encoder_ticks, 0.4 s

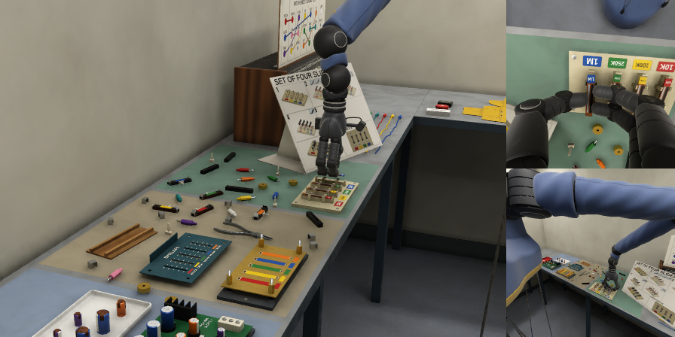R joints 77 90 -118 119 -53 -18 53, 379 -605 892, -1 0 -100, 51 86 0, 5, tips 0 -15 159, 15 12 160, -15 12 160. Torso joints 925. Base. Camera 902 998 1465, -18 -93 -32, -98 18 2
2928,3076,701,3399,1445,1839,2648,5,0,-15,159,15,12,160,-15,12,160,925,0,0,2048

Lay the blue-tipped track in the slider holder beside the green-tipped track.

2927,3073,701,3397,1446,1839,2649,0,0,-9,156,15,7,158,-15,9,158,925,0,0,2048
